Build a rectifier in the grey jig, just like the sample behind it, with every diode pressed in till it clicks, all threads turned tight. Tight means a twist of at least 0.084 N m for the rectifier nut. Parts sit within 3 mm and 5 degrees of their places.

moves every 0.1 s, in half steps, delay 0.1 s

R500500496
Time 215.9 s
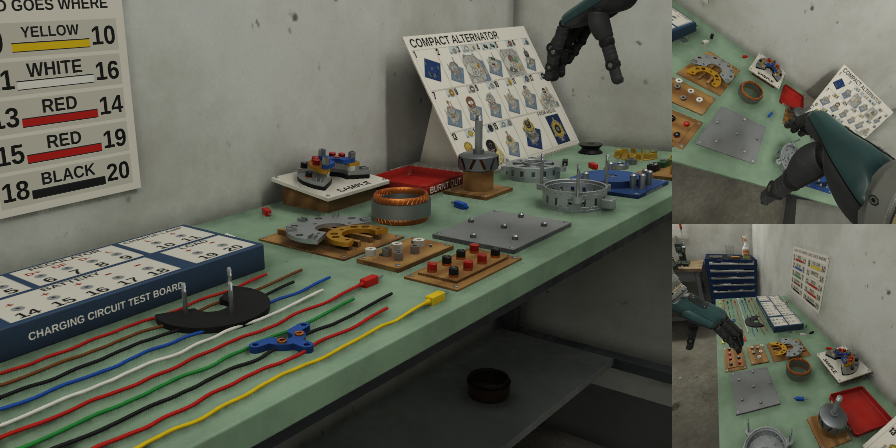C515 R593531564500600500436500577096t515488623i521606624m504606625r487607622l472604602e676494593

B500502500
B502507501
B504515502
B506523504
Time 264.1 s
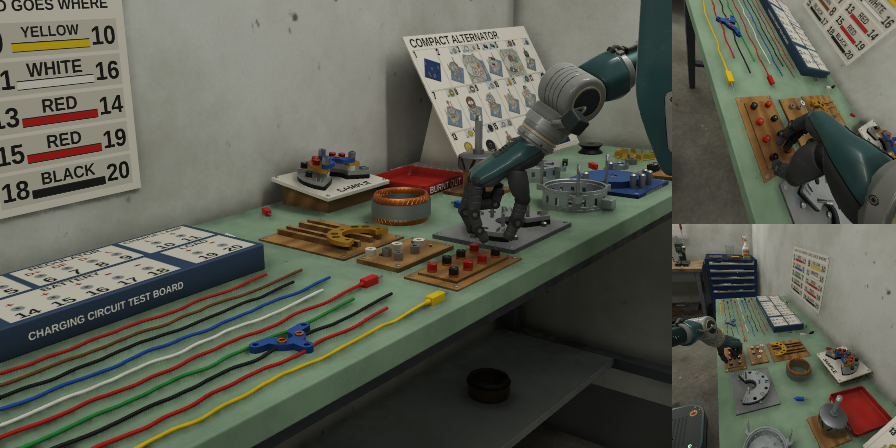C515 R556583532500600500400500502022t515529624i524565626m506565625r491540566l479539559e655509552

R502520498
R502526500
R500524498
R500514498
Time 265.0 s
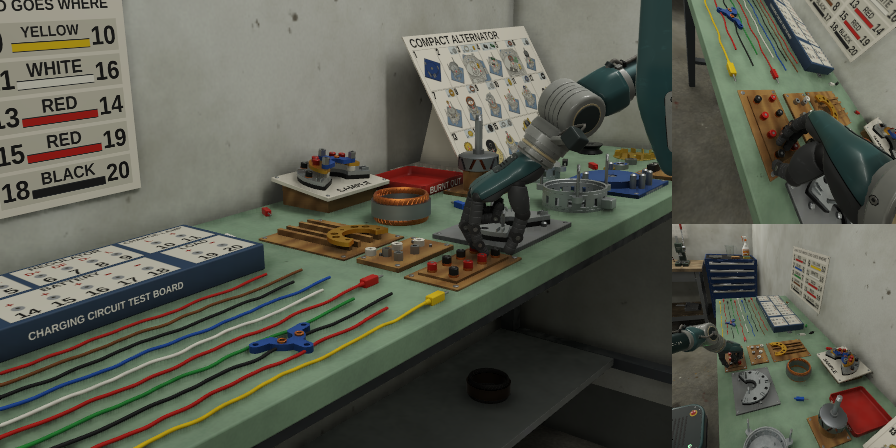C515 R556589532500600500400500502020t515529624i524564626m506564625r491540566l479539559e654510552

Rt500506500i500494500m500495500
Rt500505500i500494500m500495500
Rt500504500i500494500m500495500
Rt500500499i500494500m500499500
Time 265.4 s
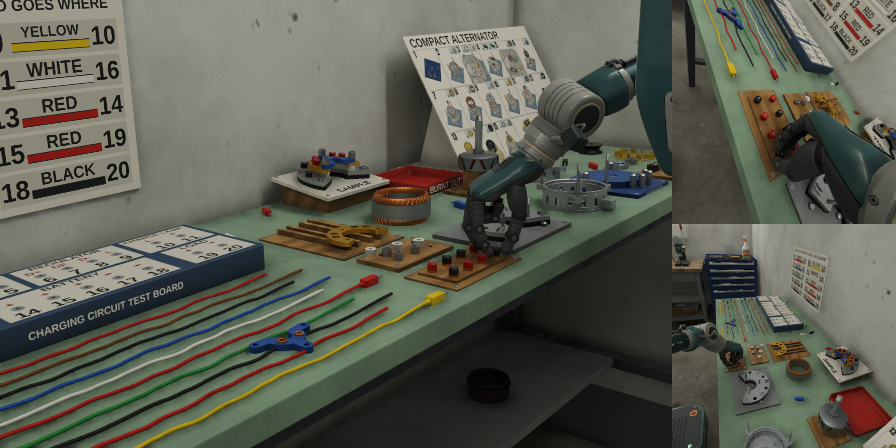C515 R556589532500600500400500502008t515534625i524557626m507558626r491540566l479539559e654510552

Rt500504499i500498499m500498499
Rt500509498i499498499m500496498r500501499l500500499
Rt501511497i499498498r500500497l500500497
hold
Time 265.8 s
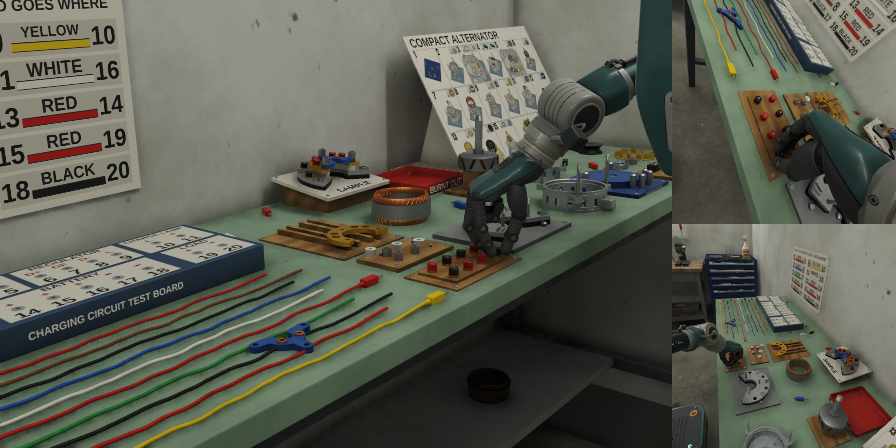C515 R556589532500600500400500502006t515535625i524555626m507557626r491540565l479539559e654510552

Rt500508497m499495497r499500497l501500497
Ri499496499m499494497r500500497l501501498
Rt500507498r500500497l501501498
hold
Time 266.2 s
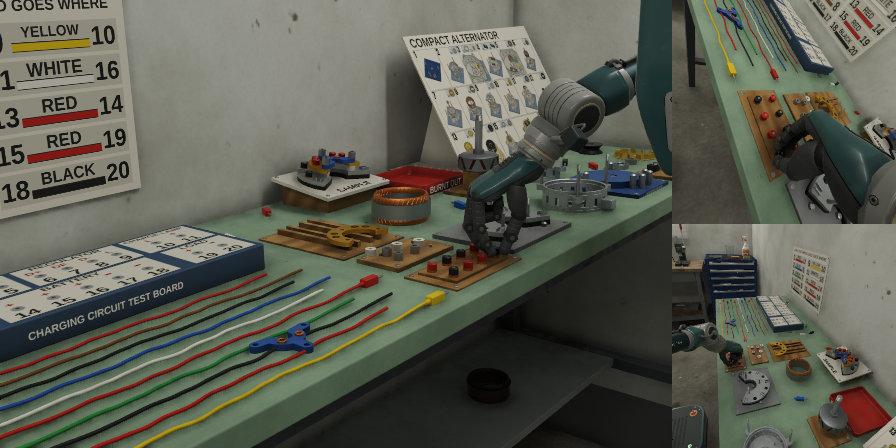C515 R556589532500600500400500502005t516536624i524555625m506557625r490540562l479539556e654510552

R500496498m500495498r500500497l500500498
R500482498
R500462500
R504440508t500508498i499497499r499501498l500501499
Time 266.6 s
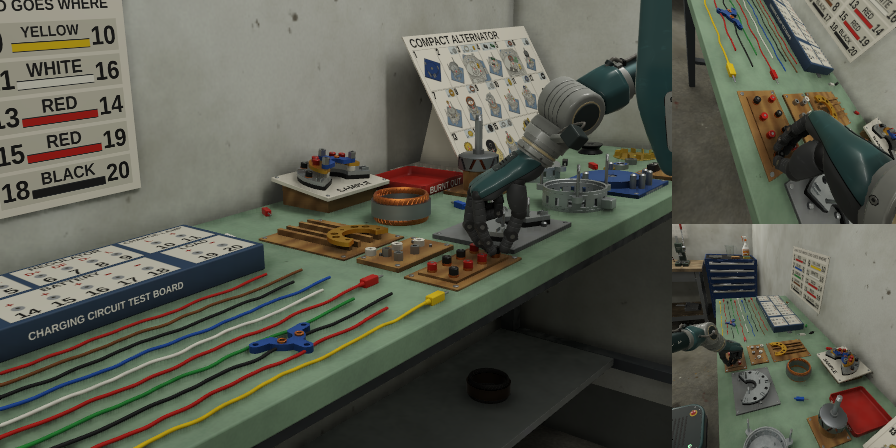C515 R556587532500600500400500502005t515535624i524554625m506557625r491540559l479540553e655510552

R511428523
R525440551500504500500
R534462576500508500500
R541482592500510498500r500502499l500501499
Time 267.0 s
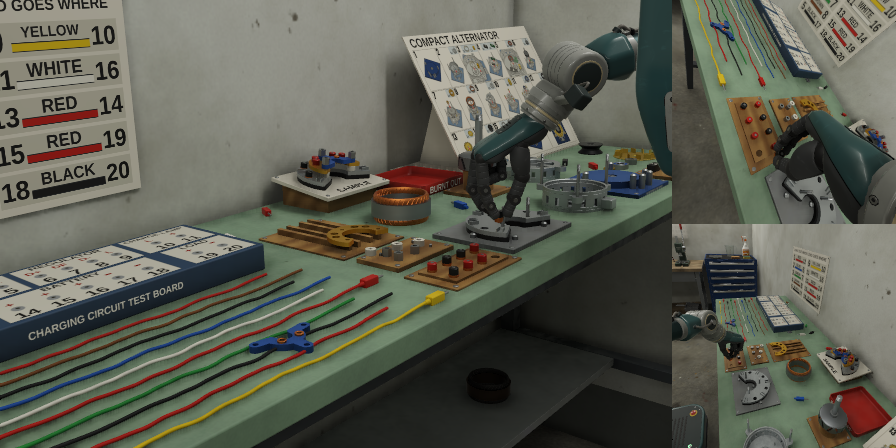C515 R559573541499600500400499504005t515535624i523554626m506557625r490541557l478541552e665506548

R541494594500508500500
R541500594500508500500
R543500594502508500500
R543498596502510498500
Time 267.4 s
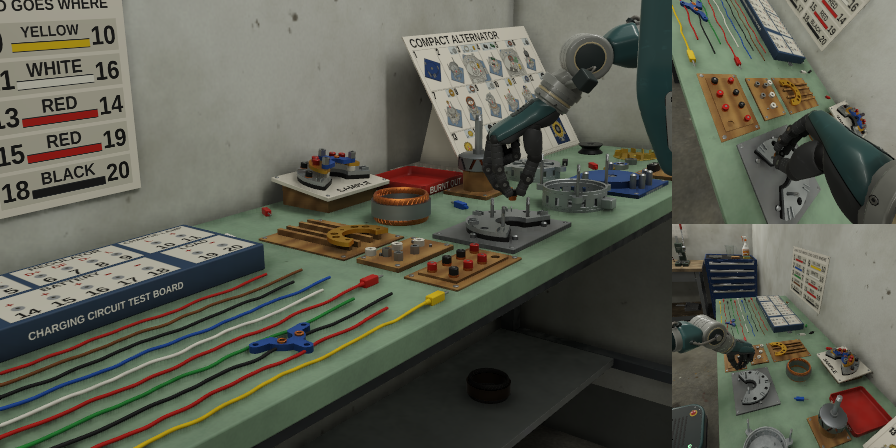C515 R567572559499600499400500509005t515535624i523554626m506557625r490542556l478542551e670506544

R541504590502508498500
R532522570500506500500
R522542547500504500500
R511544521
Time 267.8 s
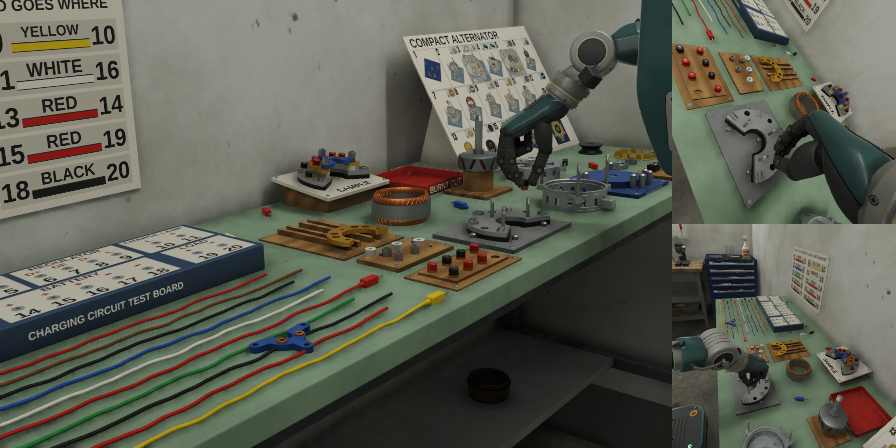C515 R576575579500600499401500516005t515535624i523554626m506557625r490542556l478542551e671507543

R502536504502502500500
R500520496
hold
hold
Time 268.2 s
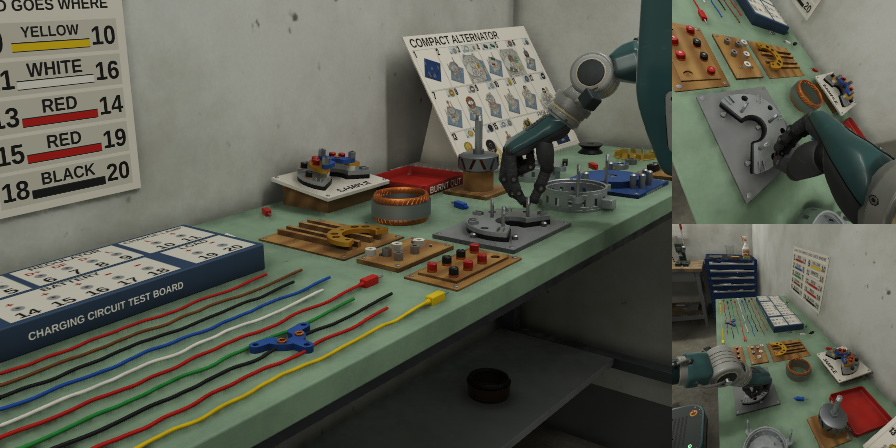C515 R577582581500600500401500517005t515535624i523554626m506557625r490542556l478542551e670507544

hold
R500502498
R500506500
R500508500
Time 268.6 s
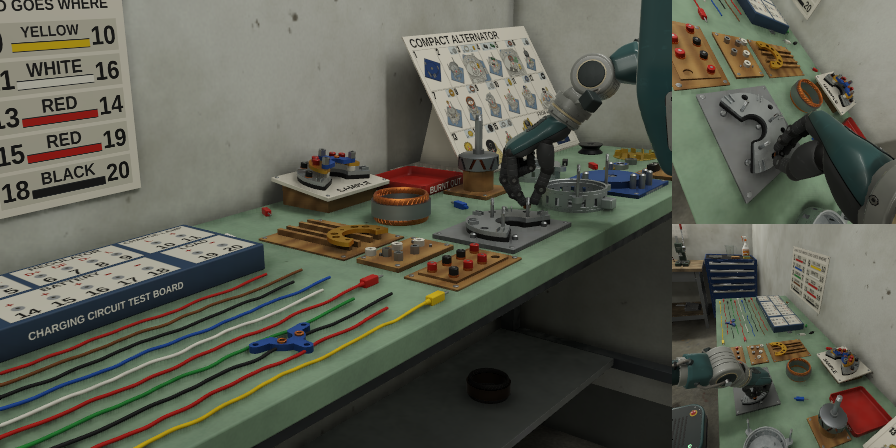C515 R577583581500600500401500517005t515535624i523554626m506557625r490542556l478542551e670507544

R500506500
hold
R500500496
R500500494
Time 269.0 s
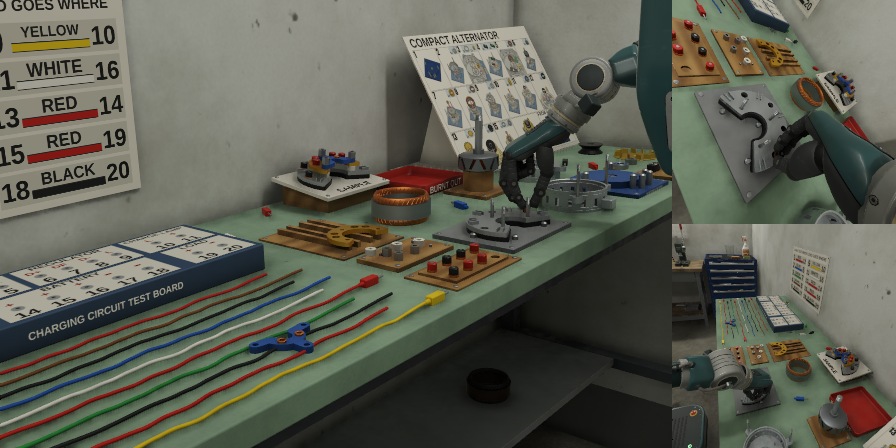C515 R577584582500600500401500517005t515535624i523554626m506557625r490542556l478542551e670507545

R500500492
hold
R500500494
hold
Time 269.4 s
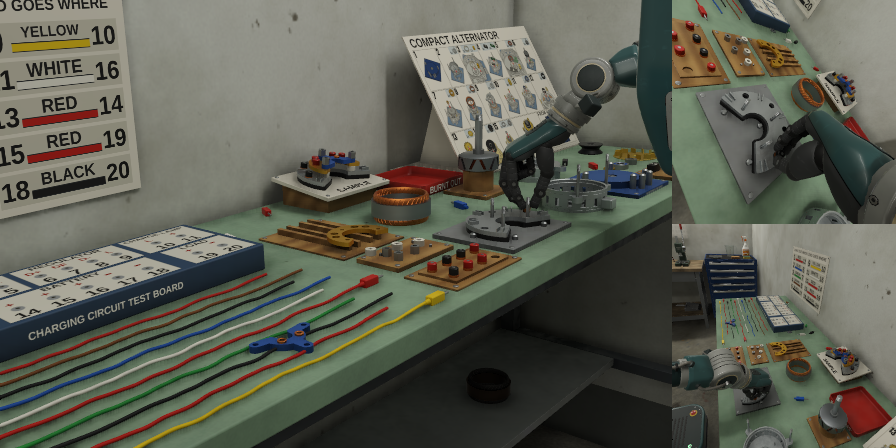C515 R577584581500600500401500517005t515535624i523554626m506557625r490542556l478542551e670507544

Rt499506498i500498499m500496499
Rt500502500i500499500m500499500
Rt500499500i500501500m500501500
Rt500499500i500502500m500501500
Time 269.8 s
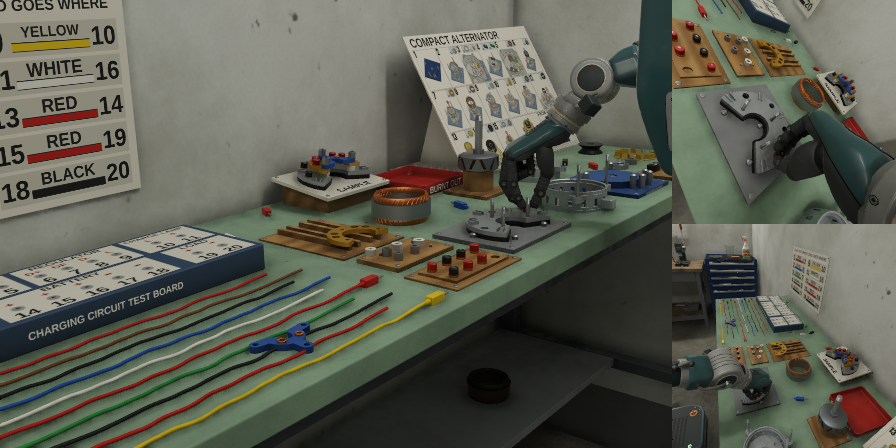C515 R577584581500600500401500517007t515534625i524555626m506558626r490542556l478542551e670507544

Rt500498500i500502500m500502500
Rt500498500i500503500m500503500
Rt500494500i500507500m500506500r500499501l500499501
Rt500496500i500507500r500499504l500500503
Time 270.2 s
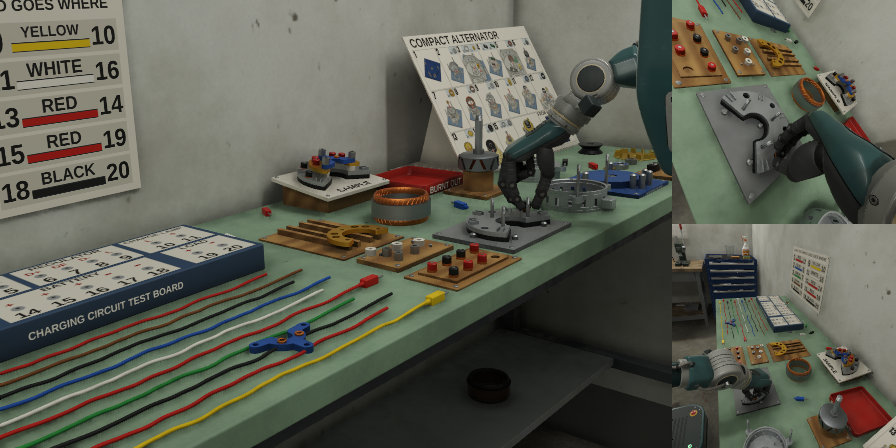C515 R577584581500600500401500517014t515532625i524559626m506561626r490542557l478542551e670508544

Rl501498505
Rr500499507l500499503
Rl501498504
Rr500499504
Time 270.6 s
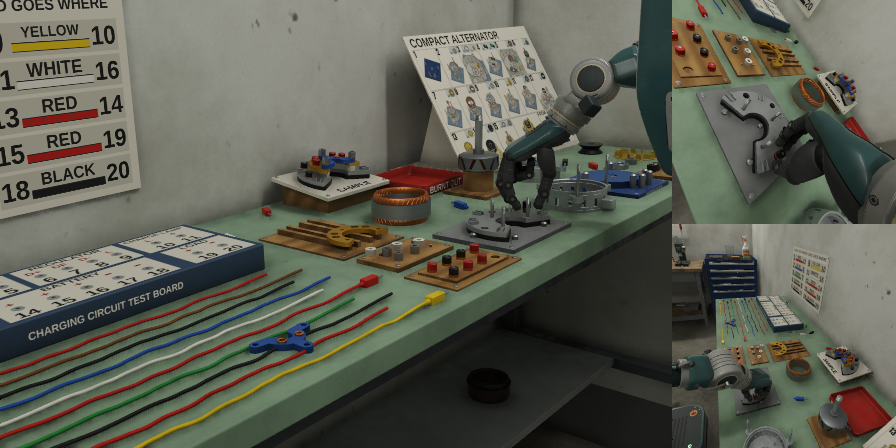C515 R577584581500600500401500517020t515529625i524564626m506565626r490540564l478540556e670507544

Rr500500502l501499503
hold
Rt500501500r500500501
R500496496l500500501
R500480496
R498460494t500499500i500501500
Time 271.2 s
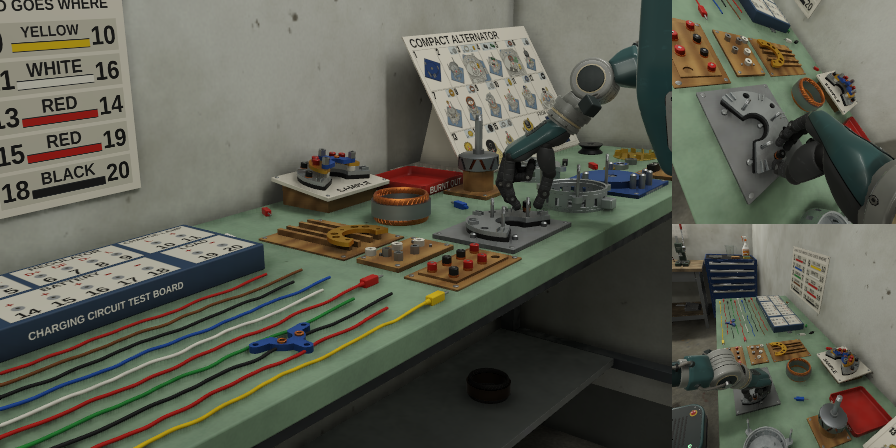C515 R577584581500600500401500517020t515530625i524564626m506565626r490540566l479539559e670507544

R489448479500502500500
R474446459500504500500
R457464434500506500500
R444486415500508500500
